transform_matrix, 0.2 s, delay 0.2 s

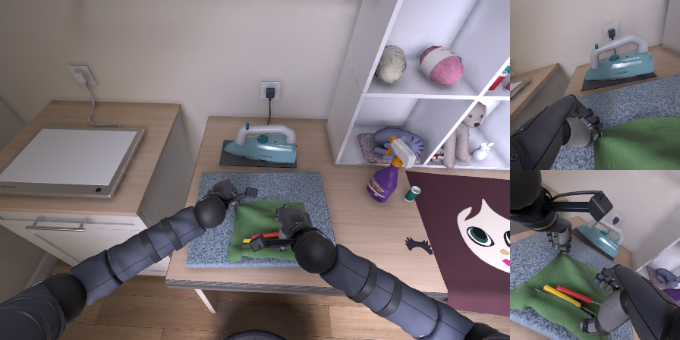R 419 -69 836, 10 13 -99, 99 -1 10, 68, tips 15 5 124, 21 89 125, 4 89 125, -13 89 122, -27 90 109. L 545 58 796, 17 -31 -94, -96 -28 -9, 0, tips 16 -40 125, 22 -52 126, 4 -48 125, -13 -47 122, -28 -49 109. Base. Head 0 50. Camera 127 0 1448, 64 0 -77, 0 -100 0
right matrix: 0.000 0.995 0.100 0.419 0.991 -0.013 0.131 -0.069 0.132 0.099 -0.986 0.836; gripper: 0.068; thumb: 0.015 0.005 0.124; index: 0.021 0.089 0.125; middle: 0.004 0.089 0.125; ring: -0.013 0.089 0.122; little: -0.027 0.090 0.109
left matrix: 0.234 -0.956 0.174 0.545 -0.911 -0.279 -0.305 0.058 0.341 -0.087 -0.936 0.796; gripper: 0.000; thumb: 0.016 -0.040 0.125; index: 0.022 -0.052 0.126; middle: 0.004 -0.048 0.125; ring: -0.013 -0.047 0.122; little: -0.028 -0.049 0.109
base: 0.000 0.000 0.000
head: 0.000 0.874

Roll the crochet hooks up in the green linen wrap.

right matrix: 0.016 0.998 0.058 0.416 0.993 -0.023 0.117 -0.049 0.118 0.056 -0.991 0.808; gripper: 0.082; thumb: 0.015 -0.002 0.124; index: 0.021 0.096 0.125; middle: 0.004 0.096 0.125; ring: -0.013 0.096 0.122; little: -0.028 0.097 0.106
left matrix: 0.235 -0.956 0.175 0.548 -0.911 -0.279 -0.305 0.060 0.340 -0.088 -0.936 0.795; thumb: 0.017 -0.057 0.119; index: 0.020 -0.042 0.122; middle: 0.005 -0.044 0.123
head: 0.000 0.872
